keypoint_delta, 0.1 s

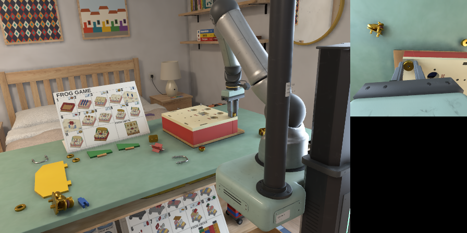R 254 387 1247, -1 100 0, -81 0 -59, 27. Base. Camera 502, -2 29 96, 100 7 0

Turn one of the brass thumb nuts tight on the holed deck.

R499500501494500492512500508 B500500500
